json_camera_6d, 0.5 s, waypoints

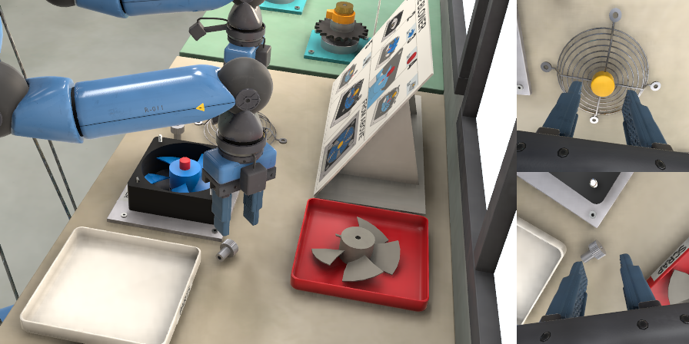R -32 70 1059, -6 82 57, 83 -28 48, 41. L -31 -137 1346, -6 81 58, 28 -54 79, 50. Base. Camera 746, 6 -81 -58
{"right": {"position": [-0.032, 0.070, 1.059], "rotation": [-0.552, -0.507, 0.662, 0.832, -0.275, 0.482], "gripper": 0.041}, "left": {"position": [-0.031, -0.137, 1.346], "rotation": [-0.957, -0.214, 0.198, 0.285, -0.544, 0.789], "gripper": 0.050}, "base": [0.000, 0.000, 0.000]}

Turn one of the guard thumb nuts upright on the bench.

{"right": {"position": [-0.039, 0.070, 1.058], "rotation": [0.295, -0.308, 0.905, 0.941, 0.260, -0.218], "gripper": 0.041}, "left": {"position": [-0.031, -0.137, 1.346], "rotation": [-0.957, -0.214, 0.198, 0.285, -0.544, 0.789], "gripper": 0.050}, "base": [0.000, 0.000, 0.000]}
